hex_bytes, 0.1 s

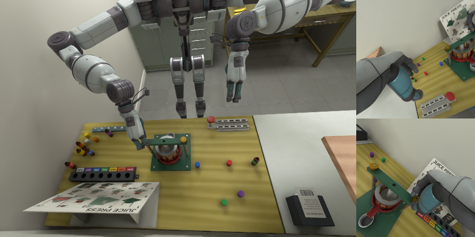R -246 664 341, 1 100 1, 16 1 -99, 16, tips 21 39 153, 34 73 155, 9 78 155. L 163 549 493, 0 100 -1, 3 1 100, 59, tips 21 -18 153, 34 -98 155, 9 -98 155. Base. Camera 899, -10 82 56, 99 13 0

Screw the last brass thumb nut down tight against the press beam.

8008008008117E7A12FD4800800800800800800800800800800800800800800800805800800800800800800800800800800800800
